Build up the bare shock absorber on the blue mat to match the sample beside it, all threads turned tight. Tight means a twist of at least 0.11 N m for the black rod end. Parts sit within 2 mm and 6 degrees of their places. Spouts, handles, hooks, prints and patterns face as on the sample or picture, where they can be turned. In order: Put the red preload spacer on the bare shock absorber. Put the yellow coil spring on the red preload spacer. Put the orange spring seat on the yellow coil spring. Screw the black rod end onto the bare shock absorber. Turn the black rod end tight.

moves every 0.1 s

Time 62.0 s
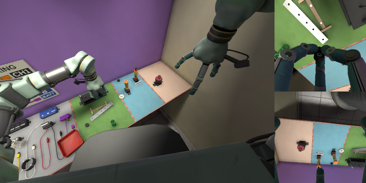C554 R558573323500600500401500486142t500418647i571541647m429541647e612492283 L446629342500600500446500584007t500510646i512494646m491495646e392573297

L558490553500476500500e570492545
L558490554500476500500e574488541
L559491555501476500500
L558494554501477500500
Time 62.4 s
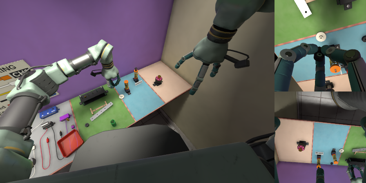C554 R558573323500600500401500486142t500418647i571541647m429541647e611492283 L465626360500600499426501567007t500510646i512494646m491495646e414570311

L552500548501477500500e582487523
L542507539501477500500
L526512524501480500500
L513513512501485500500
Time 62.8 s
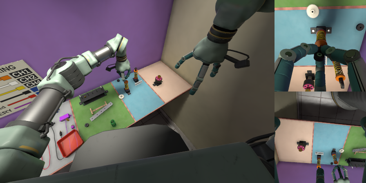C554 R557573323500600500401500486142t500418647i571541647m429541647e611492282 L480627374500600499411501546007t500510646i512494646m491495646e438567317

L503510504501491500500
hold
hold
hold
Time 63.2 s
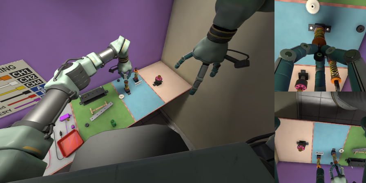C554 R557573323500600500401500485142t500418647i571541647m429541647e611492283 L481630375500600500408500539007t500510646i512494646m491495646e441569317

hold
hold
hold
L498498497
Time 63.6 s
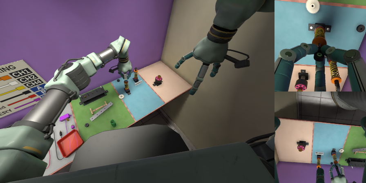C554 R557573323500600500401500486142t500418647i571541647m429541647e611492282 L481630375500600500408500539007t500510646i512494646m491495646e441569317

L497498497
hold
hold
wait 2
L499499497500498500500
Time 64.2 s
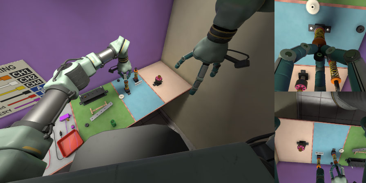C554 R557573323500600500401500486142t500418647i571541647m429541647e611492282 L480630375500600500408500539007t500510646i512494646m491495646e440569317

L499500496500496500500
L499502496500496500500
L499503497500497500500
L499504498t501490495i486507492m512504494
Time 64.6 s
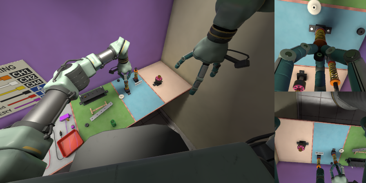C554 R557573323500600500401500486142t500418647i571541647m429541647e611492283 L480631374500600499406500535007t500510646i512494646m491494646e440569316

L499505498
L499505498
L499506498
hold
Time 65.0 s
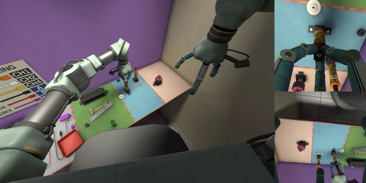C554 R557573323500600500401500486142t500418647i571541647m429541647e611492282 L480633375500600500406500535007t500510646i511493646m490494646e440570316

L500502497t501491495i486508491m513505493
L499498498
L499498497
hold
hold
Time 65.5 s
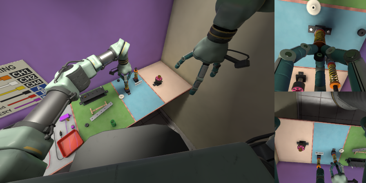C554 R557573323500600500401500486142t500418647i571541647m429541647e611492282 L480633375500600500406500535007t500510646i511493646m490494646e440571316

hold
hold
L500499497500522500500
L500499497500544500500
L500498497500563500500
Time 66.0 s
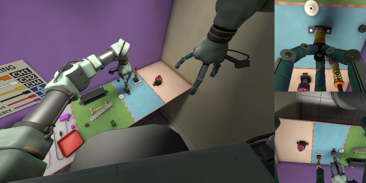C554 R557573323500600500401500486142t500418647i571541647m429541647e611492282 L480633374500600500414500550007t500510646i511493646m490495646e440570316

L499498497500571500500
L499498497500573500500t501490495i486509491m513504493
L499499497500574499500
L499498497500574499500
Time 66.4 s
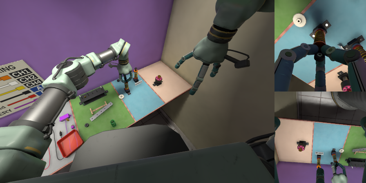C554 R557573323500600500401500486142t500418647i571541647m429541647e611492282 L481633374500600500473500596007t500510646i511494646m490495646e440567317

L498498497500574500500t501490495i487508492
L498498498500574500500
L498498498500574500500e504497500
L498498498500574500500
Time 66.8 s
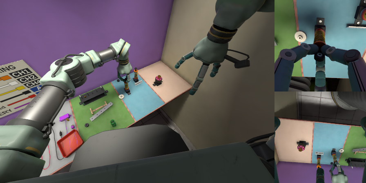C554 R557573323500600500401500486142t500418647i571541647m429541647e611492282 L481633374500600500551500586007t500510646i511494646m490495646e439564317

L497498498500574500500
L497498498500573500500
L497498499500573500500
L498498499500573500500
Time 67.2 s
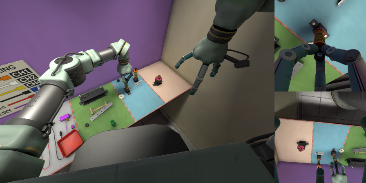C554 R557573323500600500401500486142t500418647i571541647m429541647e611492283 L481633374500600499597500523007t500511646i511494646m490495646e439562318

L498498499500573500500
L498498499501573499500
L498498500500573499500
L498498500500573499500
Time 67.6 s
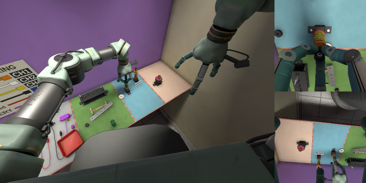C554 R557573323500600500401500486142t500418647i571541647m429541647e611492283 L481633374500600500584500446007t500511646i511494646m490495646e440560318

L498498500500573500500
L499498500501573500500
L499498500501570500500
L499498499501551500500
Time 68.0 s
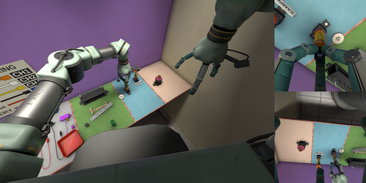C554 R557573323500600500401500486142t500418647i571541647m429541647e611492283 L480633374500600499521500402007t500511646i511494646m490495646e440558318

L499498499500530500500
hold
hold
hold
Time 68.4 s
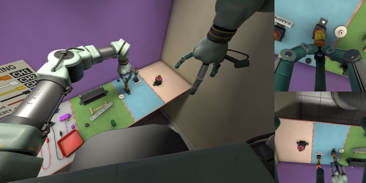C554 R557573323500600500401500486142t500418647i571541647m429541647e611492283 L480633374500600499495499400007t500511646i511494646m490495646e441557318

hold
L500498499501498500500t501495497i493504496m506502497
L500498499501494500500t500500499i499500500m501500500
L500498499501475500500t500501500i501499500m499499500
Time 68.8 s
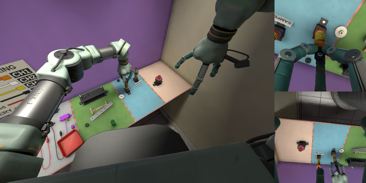C554 R557573323500600500401500486142t500418647i571541647m429541647e611492283 L480633374499600500498500400009t500512646i512494646m489495647e441557318

L500498499500453499500t500502500i502499500m498498500e503508500
L499499499500436499500t500503500i503498500m497498500
L499499498500428500500t500503500i503498500m497498500
L499499498500425500500i501499500
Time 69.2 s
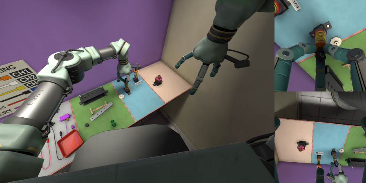C554 R557573323500600500401500486142t500418647i571541647m429541647e611492282 L480633374500600500560500420016t500516647i515492646m486493647e440559318

L499498498500424500500t500502500m498499500
L499498498501424500500m499499500
L499499498500424500500i501499501m499499500
L499499498500425500500t500501500e503510499
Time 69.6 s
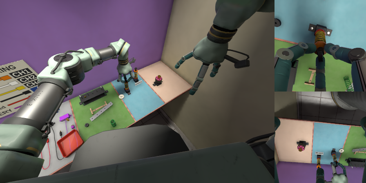C554 R557573323500600500401500486142t500418647i571541647m429541647e611492283 L480633374500600500599500490019t500517647i515491646m485492647e440560318

L499499498500425500500
L499498498500425500500
L499498498500424501500
L499499498500424500500
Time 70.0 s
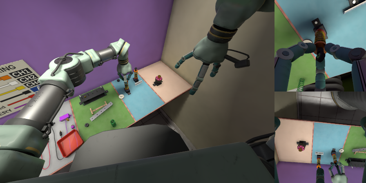C554 R557573323500600500401500486142t500418647i571541647m429541647e611492282 L480633374500600499575500566020t500518647i516491647m485491647e439563318

L499499498500424500500
L499499498500424500500e504512498
L499498498500424500500
L499499498500424501500
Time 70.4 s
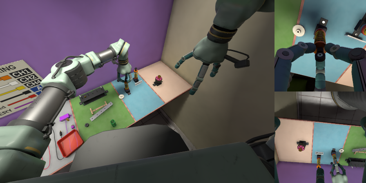C554 R557573323500600500401500486142t500418647i571541647m429541647e611492282 L481633374500600500502500600020t500518647i516491647m485491647e439566317

L499498498500425501500
L499499498500425500500
L499499498500425500500
L499498498500424500500
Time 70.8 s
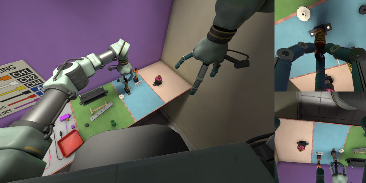C554 R557573323500600500401500486142t500418647i571541647m429541647e611492283 L480633374500600500428500569020t500518647i516491647m485491647e440568317

L499498498500424500500
L499499498500424500500
L499499498500424500500e505502501
L499499498500424500500
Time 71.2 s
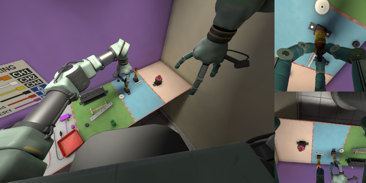C554 R557573323500600500401500486142t500418647i571541647m429541647e611492283 L480633374500600500400500493020t500518647i516491647m485491647e440571316

L499498498500428501500e505497501
L499498498500448500500
L499498498500470500500
hold
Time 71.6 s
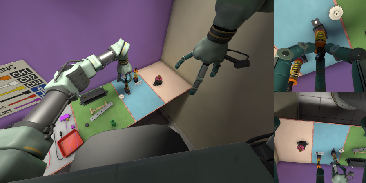C554 R557573323500600500401500486142t500418647i571541647m429541647e611492283 L480633374500600500419500442020t500518647i516491647m485491647e440570316

hold
hold
hold
Lt500495500i495503500m504502500
L500499498500501500500
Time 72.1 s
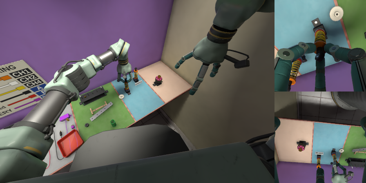C554 R557573323500600500401500486142t500418647i571541647m429541647e611492283 L480633374500600500420500440016t500515647i514492647m486492647e440570316

Lt500495500i495503500m505502500
L500499498500502500500t500495500i495503500m505503500
Lt500497500i499500499m503501500
L499498498501506500500t500496498i494504496m505503497
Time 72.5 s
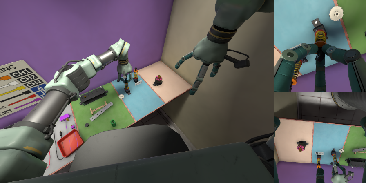C554 R557573323500600500401500486142t500418647i571541647m429541647e611492283 L481633374500600499419500442010t500512648i511493647m489493648e440570316

L499499499501524500500t500492495i489507493m510506493
L499498499500546500500t500489494i485509491m514508491
L499498499500564500500
L499498498500572500500
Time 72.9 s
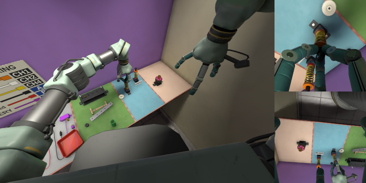C554 R557573323500600500401500486142t500418647i571541647m429541647e611492283 L481633374500600500401500486007t500512646i510494646m490494646e440569317

L498498498500575500500i487508492m512507492
L498498498500576500500
L499498498500576500500
L499498498500576499500
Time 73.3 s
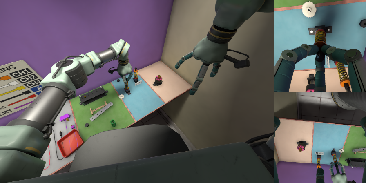C554 R557573323500600500401500486142t500418647i571541647m429541647e611492282 L480634374500600500423500563007t500511646i510494646m490494646e440566317

L499497499500576499500
L499497498500576499500
L499498498500576500500
L499498498501576500500i488510492
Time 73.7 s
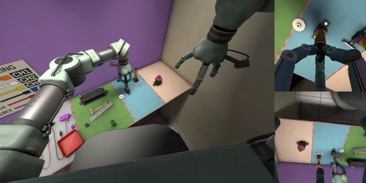C554 R557573323500600500401500486142t500418647i571541647m429541647e611492282 L481634374500600500495500600007t500511646i510493646m490494646e440563317

L499498498500576500500
L499497498500576500500
L499497498500576500500
L499497499500576499500
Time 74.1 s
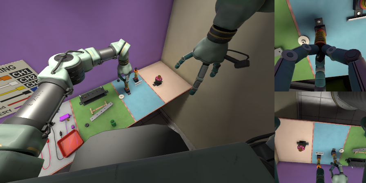C554 R557573323500600500401500486142t500418647i571541647m429541647e611492282 L480633374499600500570501571007t500511646i510494646m490494646e440560318

L499498498500576499500
L499498498500576499500
L499498498500576500500
L499497498500576500500
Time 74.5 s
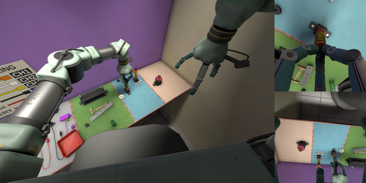C554 R557573323500600500401500486142t500418647i571541647m429541647e611492282 L481634374500600500600500496007t500512647i510494646m490494646e440558318

L499497498500576500500e506500501
L499497498500576500500
L499498498500576500500
L499498498500575499500
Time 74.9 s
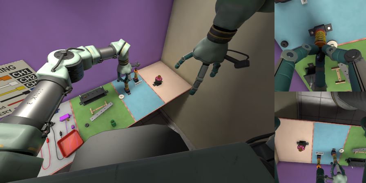C554 R557573323500600500401500486142t500418647i571541647m429541647e611492282 L481634374500600500565500424007t500512647i510494646m490494646e440557318

L499497498500575499500t500489494m512508493
L499497498500572500500
L499497498500553500500
L499497498500531500500
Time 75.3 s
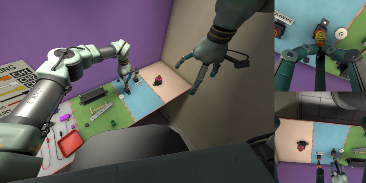C554 R557573323500600500401500486142t500418647i571541647m429541647e611492282 L481634374500600500499500400007t500512646i510494646m490494646e441556318

hold
hold
hold
hold
L499498498501499500500t500494497i494505497m506504497
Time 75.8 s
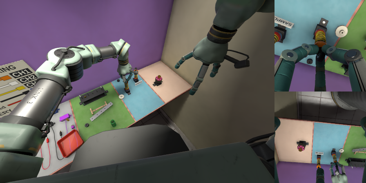C554 R557573323500600500401500486142t500418647i571541647m429541647e611492282 L481634374500600500493500400007t500512646i510494646m490494646e441556318

L499498498501494500500t500499500i499500500m501500500
L499497498500475500500t500501500i501499500m499499500
L499498498500453500500t500503500i502499500m498499500
L499498498500436500500t500504499i503498499m497498499
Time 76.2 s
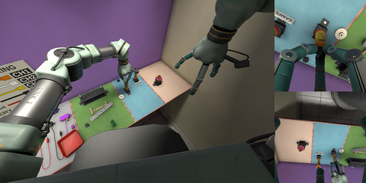C554 R557573323500600500401500486142t500418647i571541647m429541647e611492283 L481633375500600500513500401012t500514647i512493647m488493647e441556318

L499499498500428500500i503498499m497498499
L499499498500425500500t500502500i503498500
L498499498500424500500m498499500
L499499498500424500500t500501500e502509499
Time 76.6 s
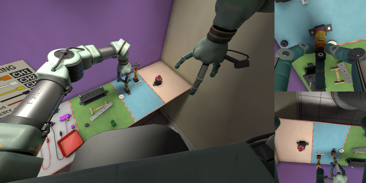C554 R557573323500600500401500486142t500418647i571541647m429541647e611492283 L481633374500600500580500440018t500517647i515491646m485491646e441557318

L499499498500424500500m499500501
L499499498500424500500
L499498498500424500500
L499498498500424500500
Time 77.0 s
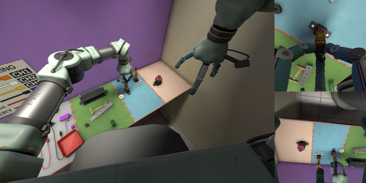C554 R557573323500600500401500486142t500418647i571541647m429541647e611492282 L480633374500600499598500519020t500518646i515491647m484491647e440559318

L499499498500424500500
L499499498500424500500
L499499498500424501500
L499499497500425501500e504510499
